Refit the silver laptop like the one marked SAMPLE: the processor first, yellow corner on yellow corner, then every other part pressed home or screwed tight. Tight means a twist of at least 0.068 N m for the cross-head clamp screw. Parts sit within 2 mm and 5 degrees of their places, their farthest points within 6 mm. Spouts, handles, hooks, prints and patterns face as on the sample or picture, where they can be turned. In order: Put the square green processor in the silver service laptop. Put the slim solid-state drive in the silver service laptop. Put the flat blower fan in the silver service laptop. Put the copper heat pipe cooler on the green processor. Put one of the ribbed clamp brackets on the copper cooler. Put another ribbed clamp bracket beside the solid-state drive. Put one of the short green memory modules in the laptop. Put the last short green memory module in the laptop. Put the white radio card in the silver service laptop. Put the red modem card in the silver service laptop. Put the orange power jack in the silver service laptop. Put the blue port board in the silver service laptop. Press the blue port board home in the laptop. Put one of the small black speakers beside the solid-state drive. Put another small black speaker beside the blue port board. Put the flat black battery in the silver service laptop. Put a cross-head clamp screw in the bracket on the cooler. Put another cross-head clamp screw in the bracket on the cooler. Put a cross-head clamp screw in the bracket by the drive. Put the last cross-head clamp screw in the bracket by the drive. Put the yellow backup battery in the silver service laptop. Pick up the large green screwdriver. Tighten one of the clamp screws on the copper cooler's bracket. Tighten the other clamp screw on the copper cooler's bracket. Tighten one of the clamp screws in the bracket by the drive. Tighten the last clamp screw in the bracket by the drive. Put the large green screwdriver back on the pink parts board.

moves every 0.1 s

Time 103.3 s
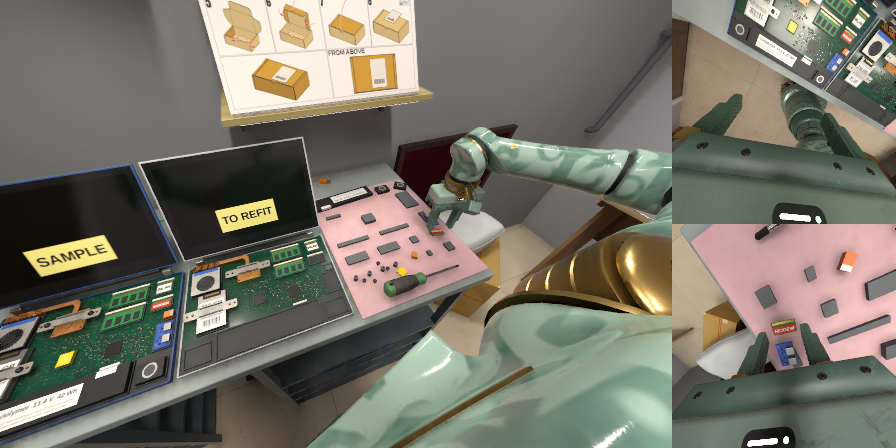C546 R571613354501600499401501485045e619545303 L398555251500600501580499560110e381515182 E464546

R500511499
R500510499
R500506499
hold
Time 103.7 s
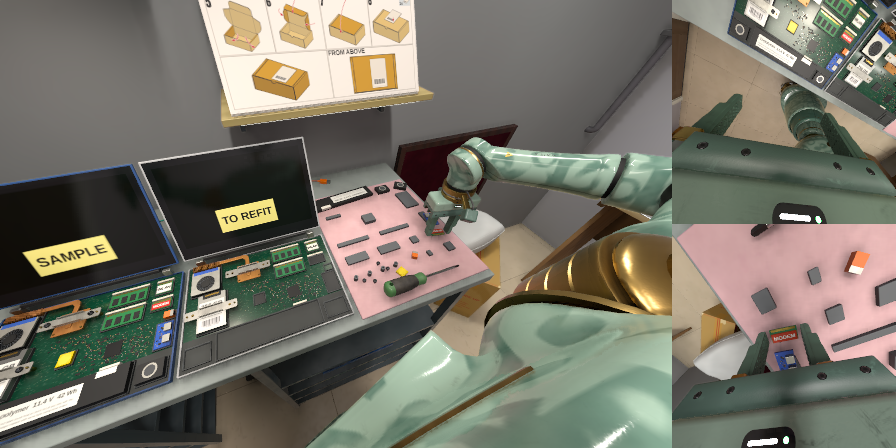C546 R571618354501600500401501484045e619545303 L398555251500600501580500560110e381515182 E464546

hold
R500499500500500500479
hold
hold
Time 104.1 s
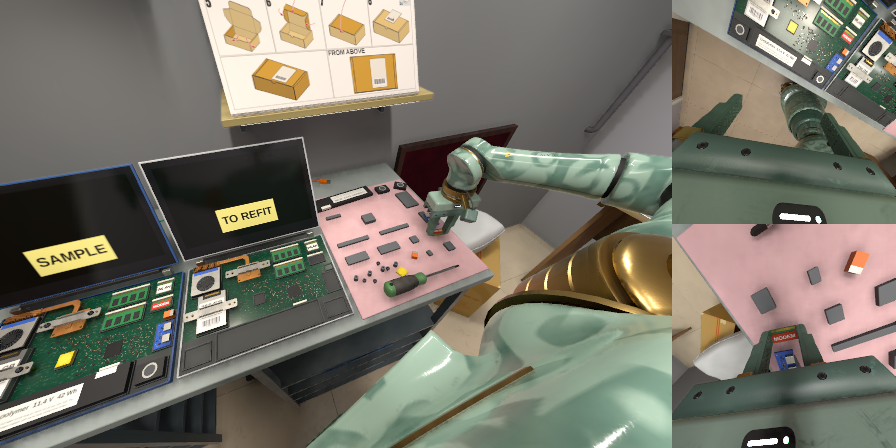C546 R571618354501600500401501484036e619545303 L398555251500600501580500560110e381515182 E464546

hold
R501498500
R501488500500498500500
R497478499500493500500
R483478494500480500500
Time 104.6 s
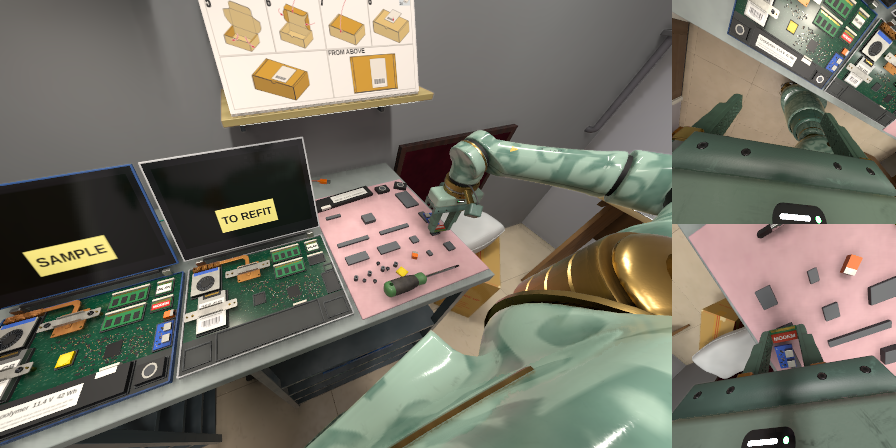C546 R571613354501600500402501480036e619544302 L398555251500600501580500560110e381515182 E464546

R469483491500467500500
R463490490500460500500
R464496491500458500500
R465499491500457501500
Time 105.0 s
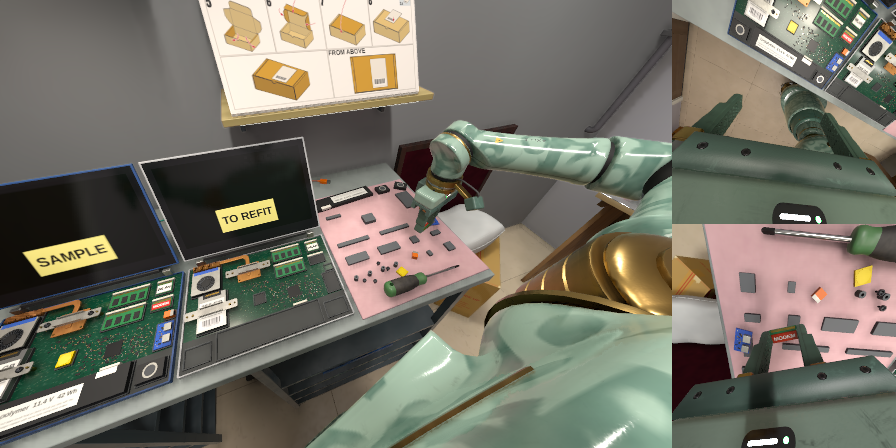C546 R556608350501600500428501430036e615542309 L398555251500600501580500560110e381515182 E464546

R465500490499457501500
R465500490500457500500
R465500490500457500500
R465500490500457500500e477496524
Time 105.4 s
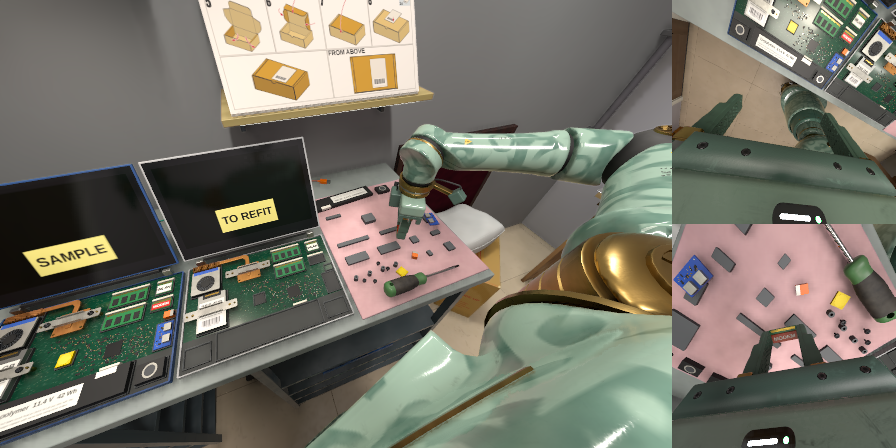C546 R540608345501600500487500401036e607542319 L398555251500600501580500560110e381515182 E464546

R465499490500457501500e476494522
R465499491500457501500
R466500491500457500500
R465500491500457500500
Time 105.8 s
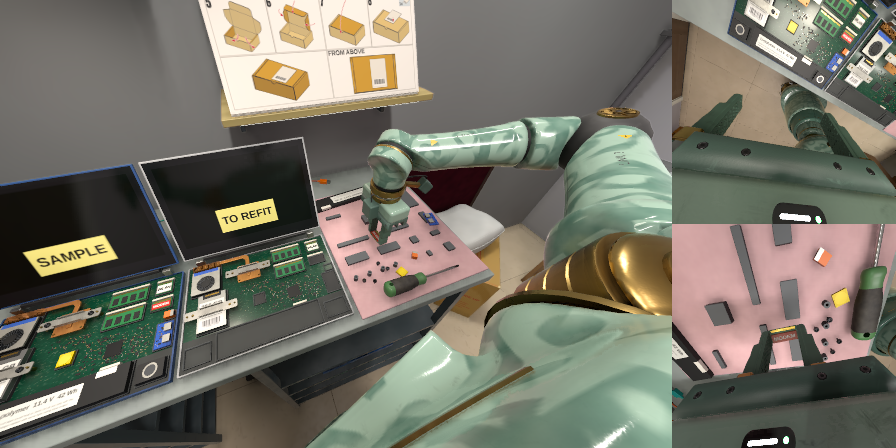C546 R525608341501600500550500414036e595540329 L398555251500600501580500560110e381515182 E464546

R465499490500458500500
R465499490500457500500
R466499491500457500500e467491515
R465499491499457500500e464490514 Le499503501
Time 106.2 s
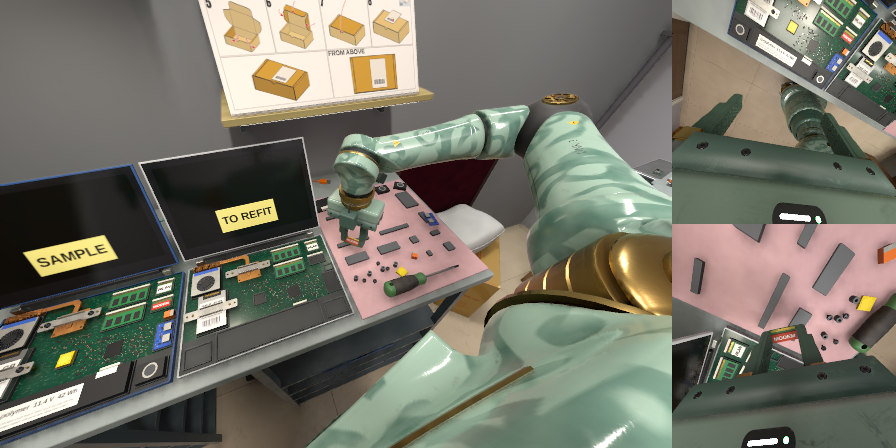C546 R509608337501600500593499463036e579537337 L398555251500600501580500560110e381516182 E464546

R465500490499458500500
R462504490500459501500
R461508490500462501500
R472515492500475500500
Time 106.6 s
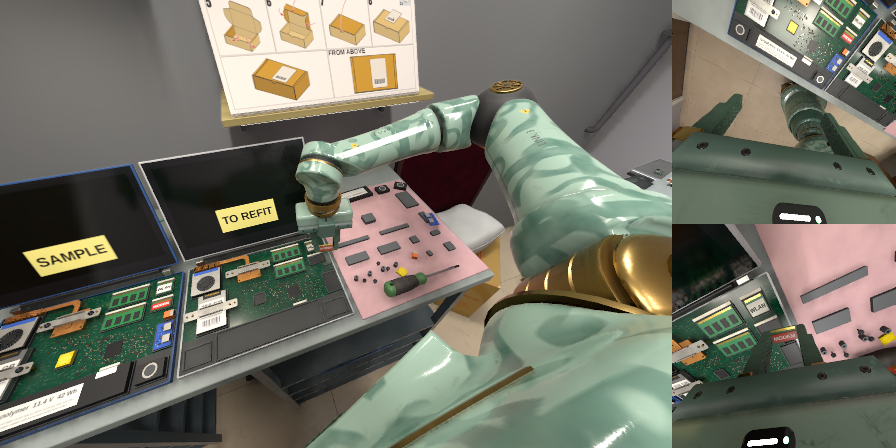C546 R493610333501600500597499523036e561535341 L398555251500600501580500560110e380516182 E464546

R485519495500488500500
R495513498500495501500
R499504500
hold
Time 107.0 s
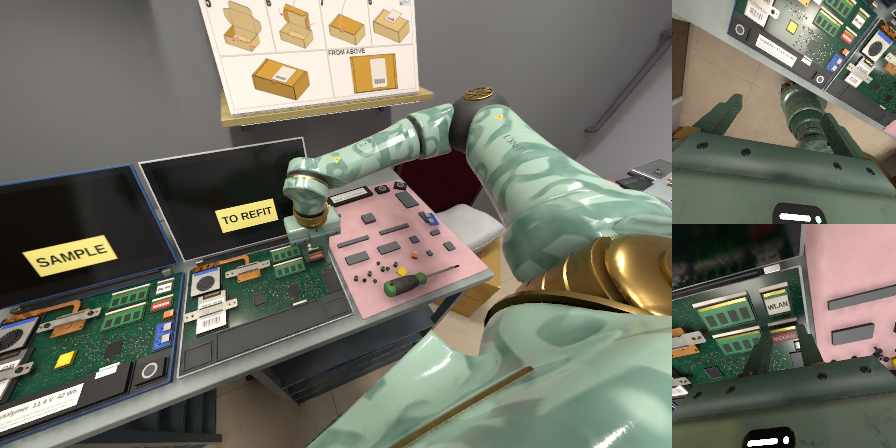C546 R489616332501600500594499535036e556538342 L398555251500600501580500560110e380516182 E464546

hold
R501502500
R501505500500501500500
R501505500
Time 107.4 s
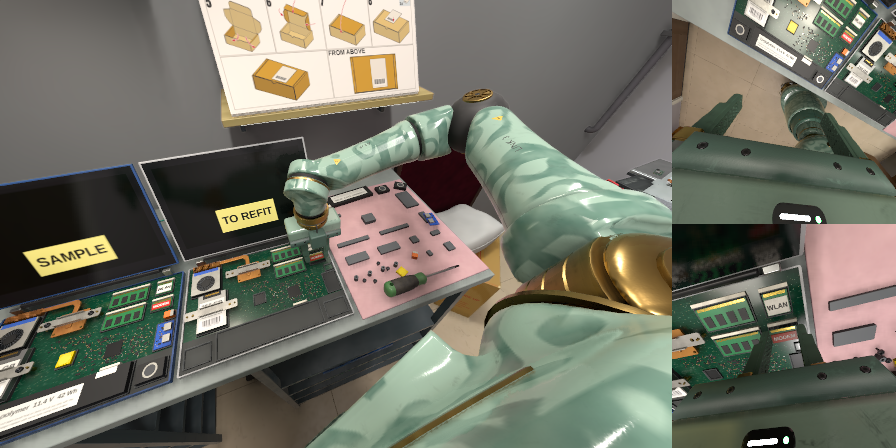C546 R489617332501600500594499534036e556538342 L398555251500600501580500560110e380516182 E464546

R500504500
hold
hold
hold
R500499500500500500510
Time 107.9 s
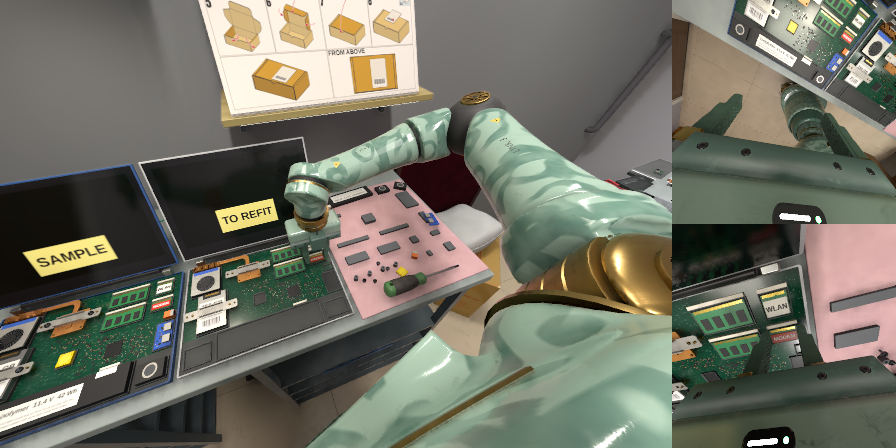C546 R489618332501600500594499534036e556539342 L398555251500600501580500560110e380516182 E464546

R500500500500500500505
hold
hold
R501497499
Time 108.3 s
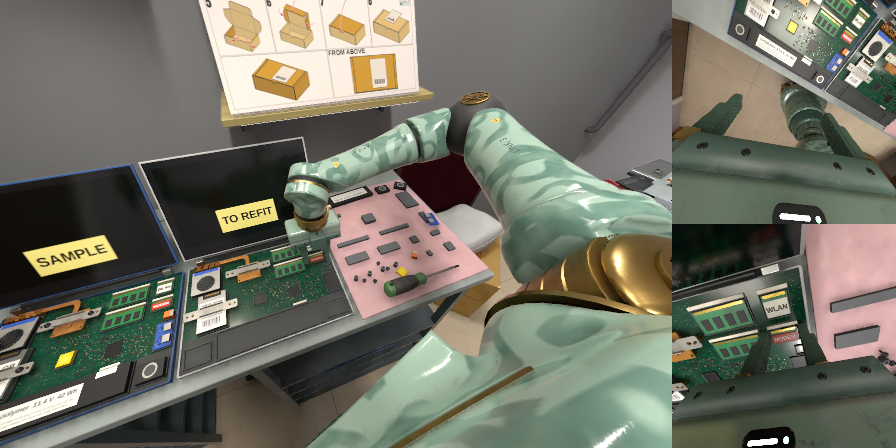C546 R489618332501600500594499534041e556539342 L398555251500600501580500560110e380516182 E464546

R501493499
R500493500
R500496500
hold
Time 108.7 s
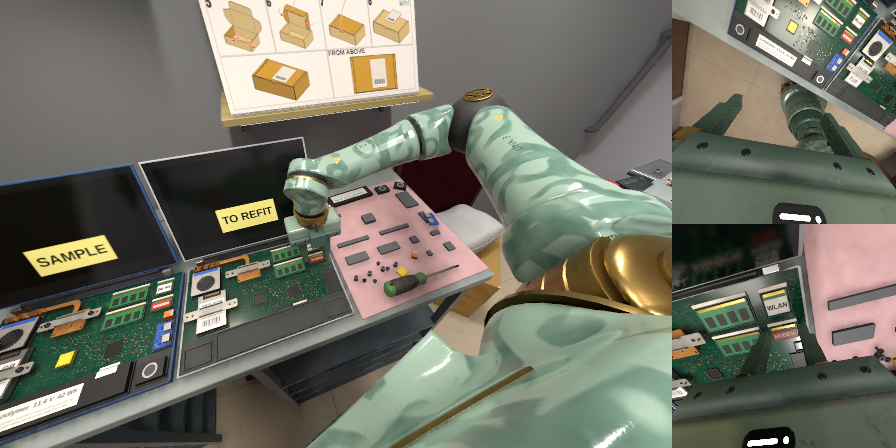C546 R489616332501600500594499534041e556538342 L398555251500600501580499560110e380516182 E464546

hold
R501500499500500500472
hold
hold
hold
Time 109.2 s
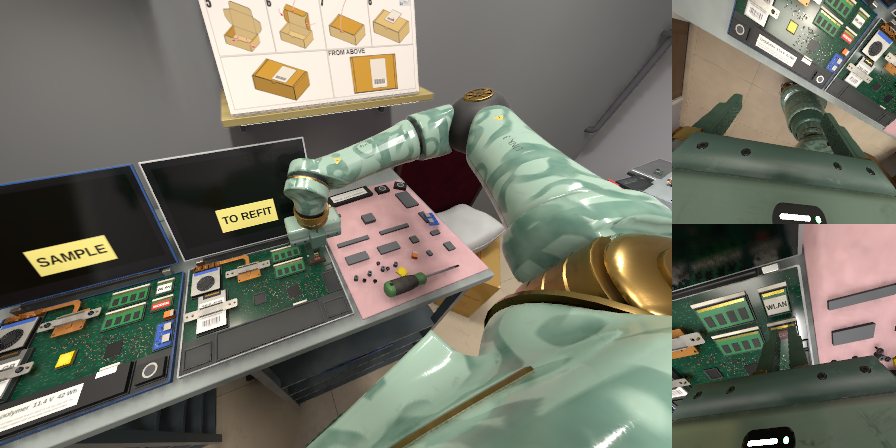C546 R489616332501600500594499534013e556538342 L398555251500600501580500560110e380516182 E464546

hold
R500501499
R500502499
R500502499
R501503500
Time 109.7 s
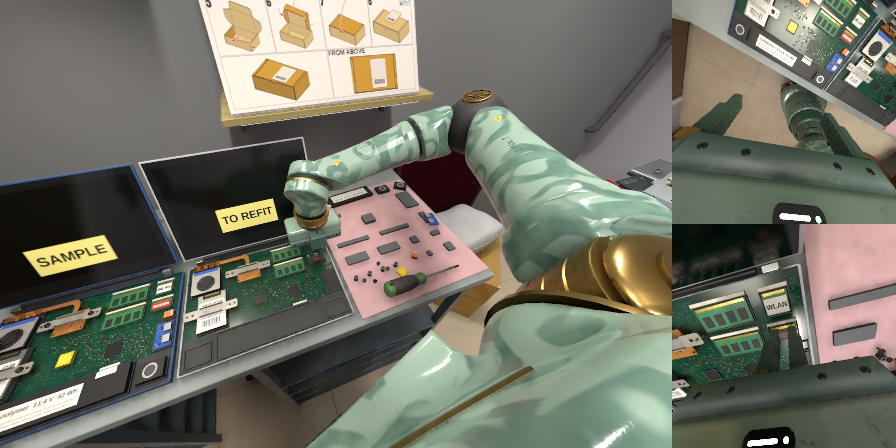C546 R489617331501600500594499534013e556538342 L398555251500600501580500560110e380516182 E464546

R501505500
R500507500
R500510500
R500513500500500500500
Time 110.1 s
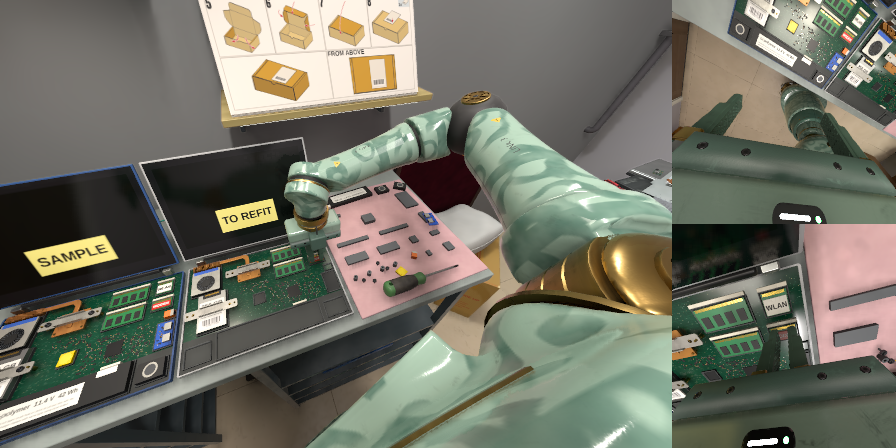C546 R488618332500600500594499534013e556539342 L398555251500600501580499560110e380516182 E464546

hold
hold
hold
R501502500
R503492500500500500510
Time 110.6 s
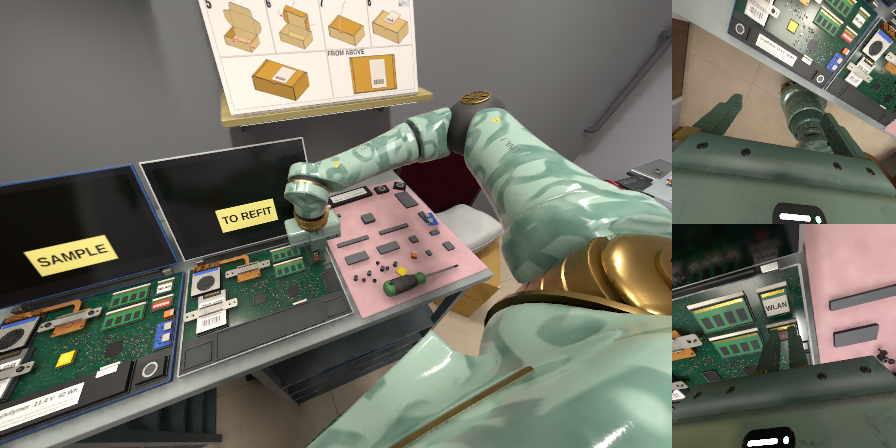C546 R489617332501600500594499534013e556539342 L398555251500600501580499560110e380516182 E464546

R514478500500504500500
R528470500500509500500
R544479501500514500500
R556493503500518500500
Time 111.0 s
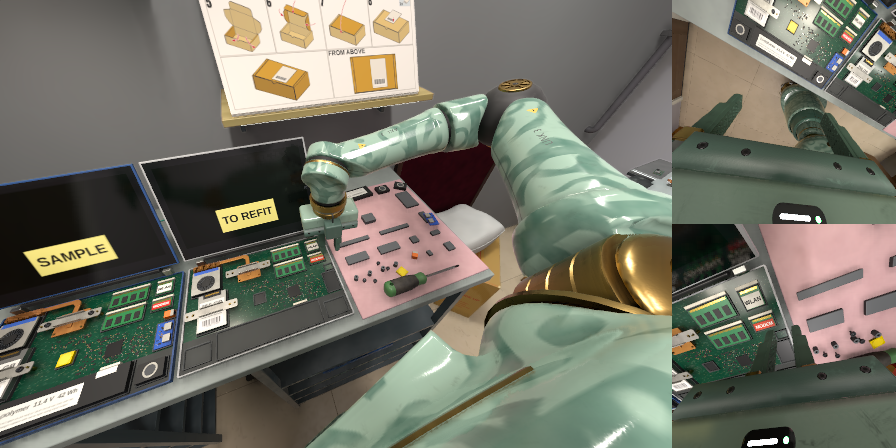C546 R500608332501600500598499522023e570535340 L398555251500600501580499560110e380516182 E464546

R561499503500519500500
R562500503500519500500
R562500502500519499500
R561500502500519499500
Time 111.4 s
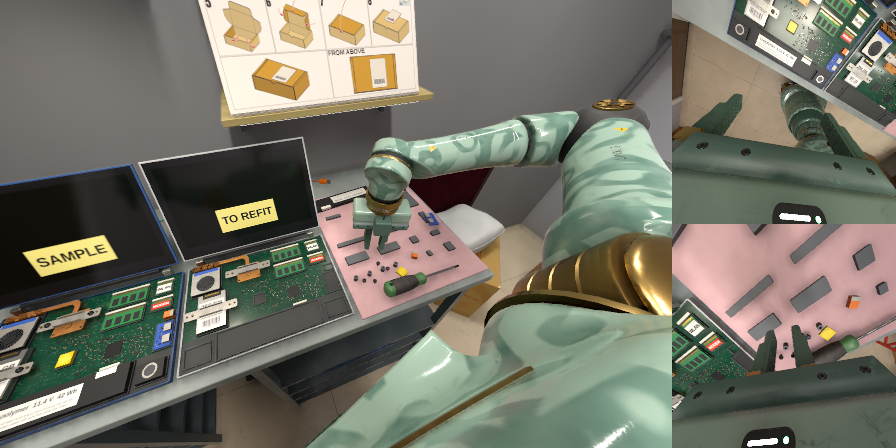C546 R527608334500600500600500493023e597538327 L398555251500600501580499560110e380516182 E464546

R558502502500517499500
R553505502500514499500
R539510502500509499500
R523513501500504499500
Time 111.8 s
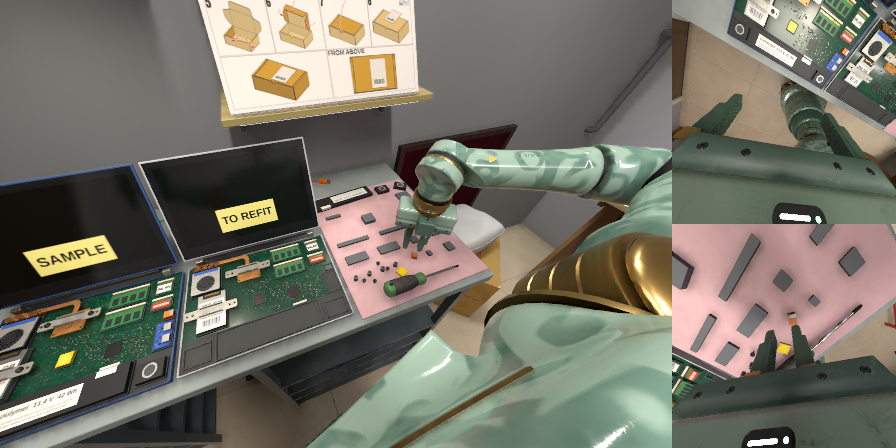C546 R548610335500600500596500473023e615544309 L398555251500600501580499560110e380516182 E464546

R510510501
hold
hold
hold
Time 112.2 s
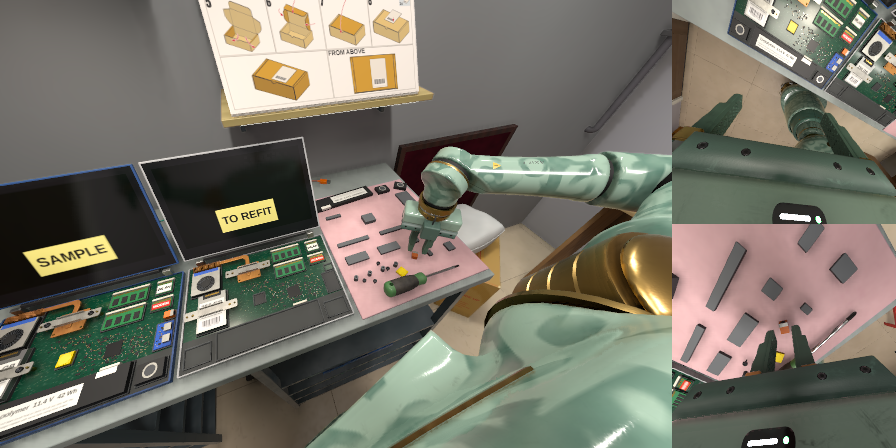C546 R551613335501600500596499472023e616545307 L398555251500600501580499560110e380516182 E464546

R500505499500501500500
R500510499
R501512500
R501511500
